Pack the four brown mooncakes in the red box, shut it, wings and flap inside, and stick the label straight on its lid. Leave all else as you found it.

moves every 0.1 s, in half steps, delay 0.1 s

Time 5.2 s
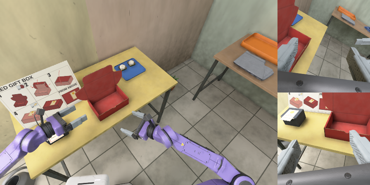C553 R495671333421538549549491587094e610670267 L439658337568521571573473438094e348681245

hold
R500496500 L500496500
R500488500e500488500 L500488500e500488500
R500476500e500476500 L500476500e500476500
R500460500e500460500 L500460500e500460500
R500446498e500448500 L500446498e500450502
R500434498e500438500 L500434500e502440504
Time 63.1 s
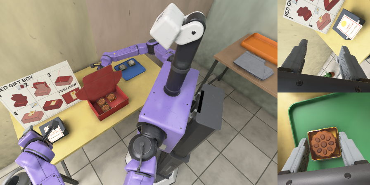C553 R432723442461589476448500585057e534655467 L404650307447562557557576470061e492631218

R568374516500534500500
R582380520498540501500
R589384522498544501500
R592384523498546501500
R590382519500546500500
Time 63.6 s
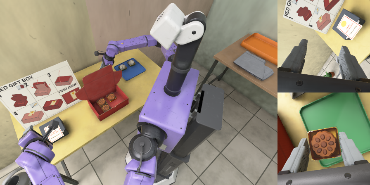C553 R444698445456589485467500594057e550644473 L404650307447562557557576470061e492631218

R590382513500548500500
R586384499499548498500
R582384486499548498500
R574384470499548496500
R569384454498548494500e503480501
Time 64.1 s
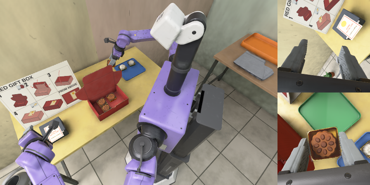C553 R461675447453588499498500600057e566636474 L404650307447562557557576470061e492631218

R563388442498548494500
R558396431498550492500
R546418420498550494500
R532440410498550494500
R517474396498548494500
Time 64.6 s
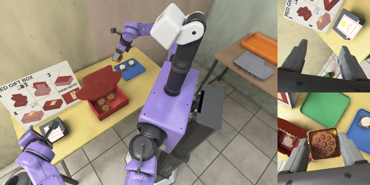C553 R474654436458590513531501595057e563631474 L404650307447562557557576470061e492631218

R501502386498548494500
R491532381499546496500
R485554387499542498500
R483578402500536500500
R485596421501530502500
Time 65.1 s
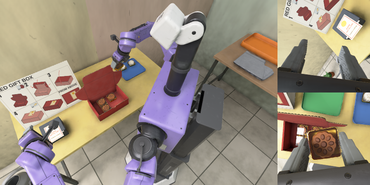C553 R474655415467591525559500580057e537624470 L404650307447562557557576470061e492631218

R488616443501524502500e419550465
R489630459503518503500
R490640470503514503500
R489644474503512503500
R490646476501512504500
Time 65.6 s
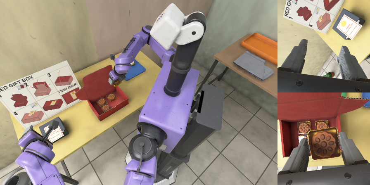C553 R471677403471590532572499569057e521632463 L404650307447562557557576470061e492631218

R491648478501512504500
R492648482501510504500
R496648487501508502500
R498640492
R499632496500502500500
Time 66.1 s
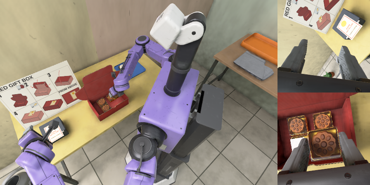C553 R469705399472589535578500563057e515647457 L404650307447562557557576470061e492631218

R500610500e512570486
R503588501e513556489
R503556501
hold
hold
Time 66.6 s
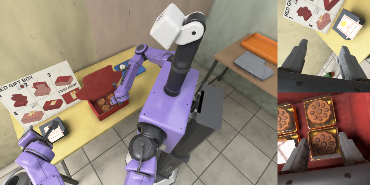C553 R469726398472589536579500562057e516660454 L404650307447562557557576470061e492631218

hold
hold
R498500501500500500511
hold
hold
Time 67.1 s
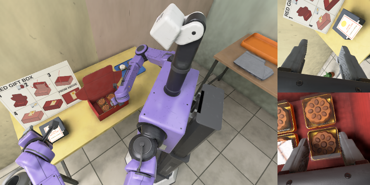C553 R469728398472589536578500562069e516660454 L404650307447562557557576470061e492631218

hold
R502494499
R502464499
R502428499
R500400500
R500388500
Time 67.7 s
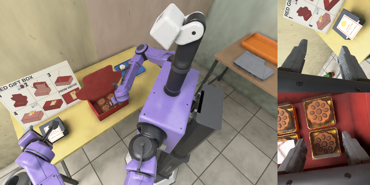C553 R469722398472589535579500562068e515656456 L404650307447562557557576470061e492631218

R500384500
R500388500
R501418502
R501452502
hold
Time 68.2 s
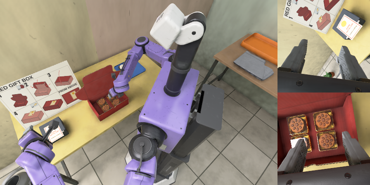C553 R469702398472589535578500562068e514646457 L404650307447562557557576470061e492631218

hold
R500500500
hold
B500500497
B500500487
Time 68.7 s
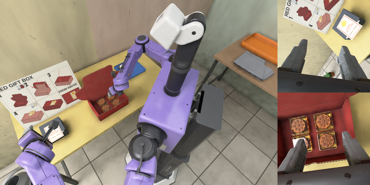C553 R469700398472589536578500562068e514644457 L404650307447562557557576470061e492631218

B500500472
L499500504 B500500456
R501500504 B500500443
L500500506 B500500433
B500500425
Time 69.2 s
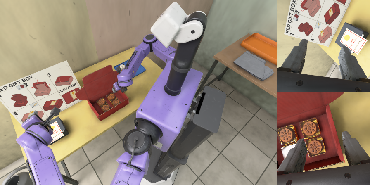C553 R480700410478589540587500549068e533644462 L401650331456562565552576462061e474631229

R503500501 B500500421
L501498502 B500500419
B500500422
B500500426
R500500500 B500500435
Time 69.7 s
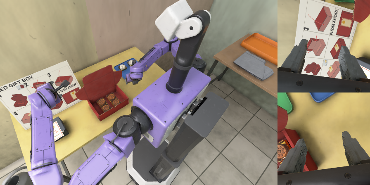C553 R502700427489589544597500524068e567644463 L405650372475562574540576449061e448631254

L500500497 B500500446
B500500460
B500500474
R499498499 L498500496 B499500490
R497500497 L498500496 B490500505
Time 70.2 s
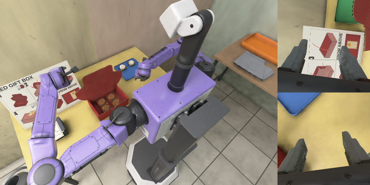C553 R514700433495589545599500511068e582644460 L410650390485562577533576444061e438631267

B475500518
B458499528
R505494488 L506492484 B448498535
B444498538
B448498533
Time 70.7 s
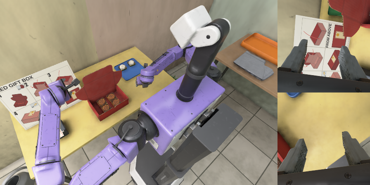C553 R517700416491589544598500519068e583644450 L417650365479562575537576447061e451631249

B459499525
B476500515
R497504508 L497504511
hold
hold
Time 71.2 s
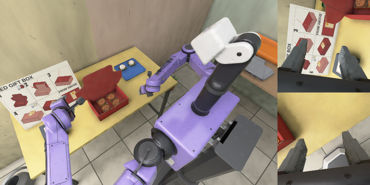C553 R521700402488589544597500525068e585644439 L425650344474562574541577450061e470631228

hold
hold
hold
hold
hold
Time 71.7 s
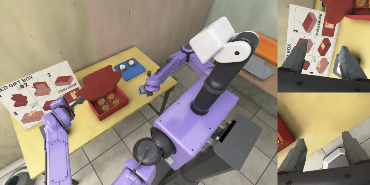C553 R521700402489589544597500525068e585644439 L424650345474562574541576450061e469631228

hold
hold
hold
R492494515501484501500 L507504523
R483490532500468503500 L514510546
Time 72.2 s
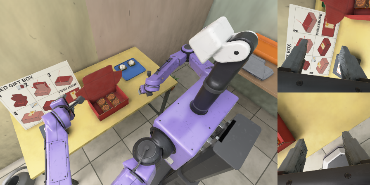C553 R521700403489589544597500525068e585644439 L424650345474562574541576450061e469631228

R476486545501456504500 L523514568
R474486549501450504500 L527514575
R474484549501448504500 L527514575
R473484548501448504500 L525514574
R473484545501448504500 L524514575
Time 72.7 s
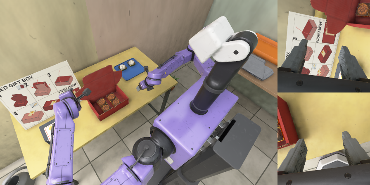C553 R515697412473588538583502556068e597644441 L429653360474563574541576449061e459634238

R472484547502448506500 L524514575
R475484547502448506500 L525514577
R473484548502448506500 L525514577
R475484547501450504500 L527514575501500501500
R476482545501450504500 L525514574
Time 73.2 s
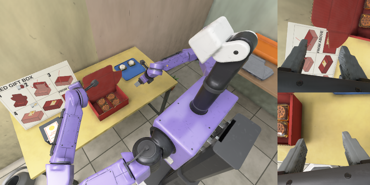C553 R511695420460587528561503579068e607644442 L433656373474563574541576449061e452637249

R475482544501448504500 L525516574e470522572
R473482542500448506497 L524514575
R472482541500448506500 L524514575
R469482538500448506497 L524514575
R467482535502448506500 L525514574
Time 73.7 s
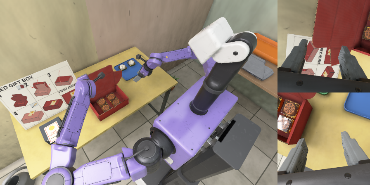C553 R505691428450586512530504595062e614643441 L438659388474562574540576450061e446640263

R464482529502448506495 L524514569
R463480525502448506500 L518510551
R460480522501450504494 L511506530
R458480519501450504500
R454478514501448504494e456508502
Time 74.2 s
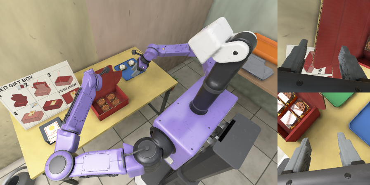C553 R498688434447584495495503600051e612643441 L441661399474562574540576450061e444642276

R452478513502448506500e445506501 Le500504500
R453480510501448504493
R453482510501448504500 L500500500
R451478508500448506493
R451478508501448507500
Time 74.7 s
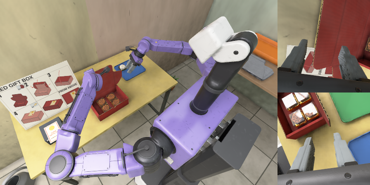C553 R489684436449583477461502592031e602643442 L441661399474562574540577450061e444642276

R453478507502450506500
R467484505501464504500
hold
hold
hold
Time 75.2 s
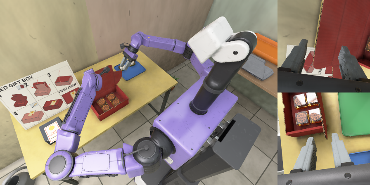C553 R482681438455582464438500579031e589641440 L441661399474562574540577450061e444642276

hold
R500500500
L497508508
L491522526
L488536543500502500500
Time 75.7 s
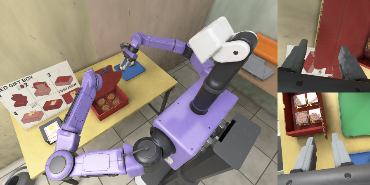C553 R482681437455582464438500579031e589641440 L441661399474562574540577450061e444642276

L484544554
L487542546503502503500
L496534525511500509500
L504528502520500517486
L512520487527500521500e508538461
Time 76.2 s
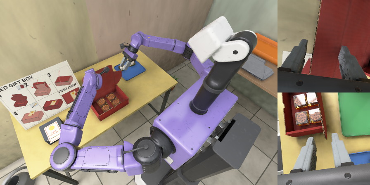C553 R482681438455582464438500579031e589641440 L439669408473560576538579451061e444645283

L515518481528500523476e510540454
L514522482528500523500e512544457
L509532486527500521490
L506536492526500520500
L503536495526500520491
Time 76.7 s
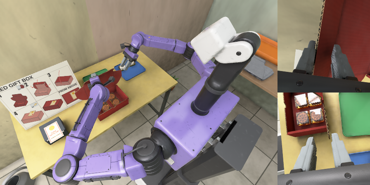C553 R482680437455582464438500579031e589641440 L442670404465538586524592469032e445652275

L505524493527500521500
L506518492530500522494
L506516492531500523500
L503514495531500523496
L500514497530500524500
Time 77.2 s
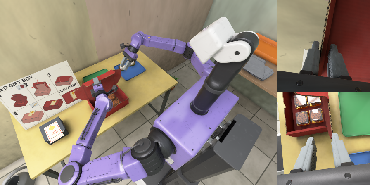C553 R482680437455582464438500579031e589641440 L443674402461512591508599490017e450663269

L500512497528500523497e532562491
L502512496528500523500
L502512496524500518500
L500510497516500512500
hold
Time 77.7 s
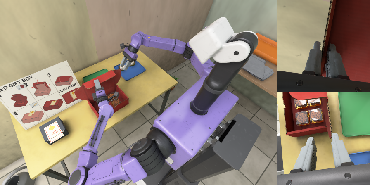C553 R482681437455582464438500579031e589641440 L444676401461492592495600506015e454672268

hold
L499502501501498501497
hold
hold
hold
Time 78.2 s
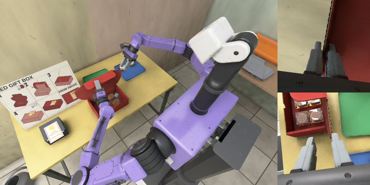C553 R482681437455582464438500579031e589641440 L444676401461489591492599509013e456674268

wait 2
L500484497500500500540
L504468483500500500540
L509470444500500500540
L513486406499500499532
L504502393492502491500
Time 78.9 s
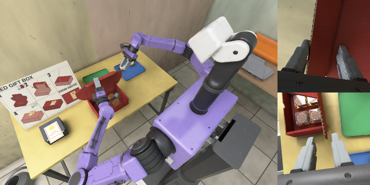C553 R482681438455582464438500579031e589641440 L445673397461489591493599508067e455672266

L489504403484504482495
L472504426475506472500
L461506444469508466495
L458506452465508461500
L456506453465508461496
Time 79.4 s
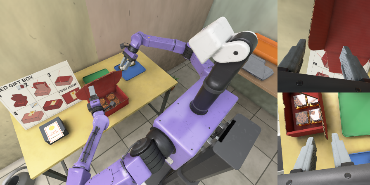C553 R482681438455582464438500579031e589641440 L441674381464507593507600495067e455654249

L460504455468508464500
L464502457471506467500
L467502463473506470495
L468500467475506472500
L471502470475506472500
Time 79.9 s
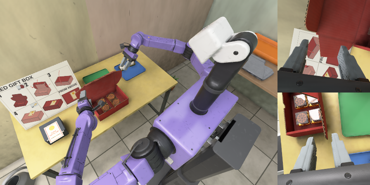C553 R482681437455582464438500579031e589641440 L433675372473534590529592474058e457641241

L471502470475506469496
L470506473471508467500
L467506478468510464496
L468506485465512461500
L469506495467512460496
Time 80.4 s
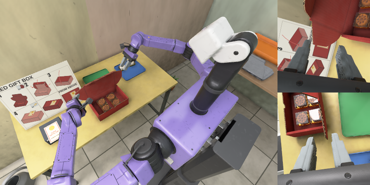C553 R482681437455582464438500579031e589641440 L427676367486555582546577456050e457638240

L470508505464510460500
L471510515465510461496
L469510525465508461500
L470512532465508461497
L471512539463508461500
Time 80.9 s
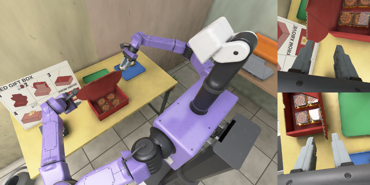C553 R482681437455582464438500579031e589641440 L420678369509573567559550437039e450643253

L472512544463510461497
L473512545463510461500
L473512545464508462496
L473512545464508462500
R500500500 L476506540469506468500
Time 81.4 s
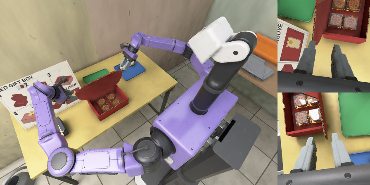C553 R482681438455582464438500579031e589641440 L414680377534582546564516425032e443644280

L486502526479504479500
hold
hold
L497500497
hold
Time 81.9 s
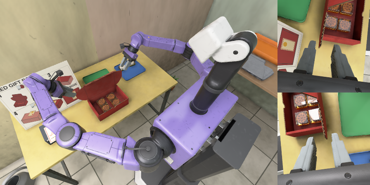C553 R482681438455582464438500579031e589641440 L412681381545582536563500422032e445640300

hold
hold
R492520491 L511520512501500501500
R481540479503500500500 L522542518501502501500
R472560471 L531560526
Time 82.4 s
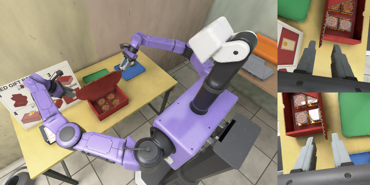C553 R481682437455582464438500579031e589641440 L412682382544582536563500422032e445640300

R468562473 L532562527
R474550480 L526548523
R484530488 L518530514
L508514506
R497504497
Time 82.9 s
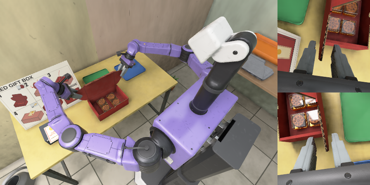C553 R476692433455582465438499579031e584646439 L417692386545582536562500422032e445645301

L501502501
R499500499500500500469 L501502501500500500468
hold
hold
hold
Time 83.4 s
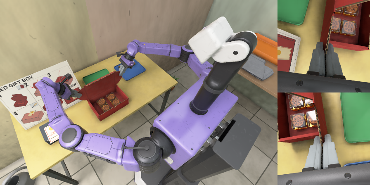C553 R476692433455582465438499579006e584646438 L418692386544582536562500422007e446645301

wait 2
R503500495500514500500 L504500496500486500500
R506500489501530501500 L509500492503470500500e491522436
R508500485501542501500 L513500488503458500500e493530410
R510500481503548503500 L516500485503452500500e496530408
R507500481500548503500 L518500487503452500500e499526415
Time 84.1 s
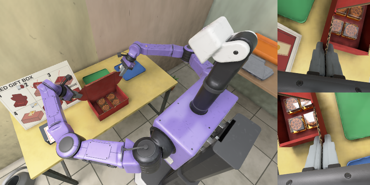C553 R477692431450582473451498587006e587646439 L419692385538582543573502432007e445648294

R507500481500548503500 L516500488503450500500
R505500479500548503500 L518500490503452500500
R504500478500548503500 L519500491503452500500
R503500476501550501500 L520500493503452500500
R501502477503550503500e496506498 L522500494503452500500
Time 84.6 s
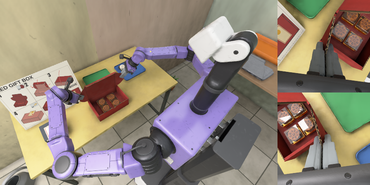C553 R478692428442581491482498598006e594646441 L422692383521581554591503460007e445652278

R499502477503548503500e490504498 L521500497503452500500
R497502479501548504500 L521500497504452499500
R496502480501548504500 L521500500504452499500
R496502480501550504500 L521500500504452499500
R494502481501550504500 L521500500503452500500
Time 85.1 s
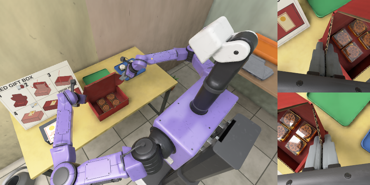C553 R479692424441580511515497599006e593646440 L425693382502580560600503492007e446652269

R494502481501550504500 L520500501503452500500
R493502483500550503500 L521502503503452500500
R493502483501548504500 L520502504506452500500
R491504481501548504500 L521502505507452502500
R491504481504548507500 L520504504508454503500
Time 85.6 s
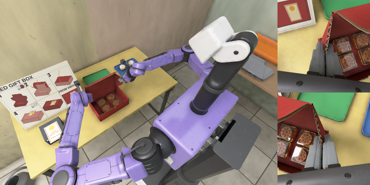C553 R478693420446578532549498587006e583645438 L429693382481578559596502528007e447652266

R493506480505548509500 L521506503511454503500e502518509
R494508481508546512500 L521508503512456505500e504524507
R496510480510544515500 L524510500517456507500
R497512479514542519500 L523514499522460510500
R501518477519536521500 L523518496525464513500
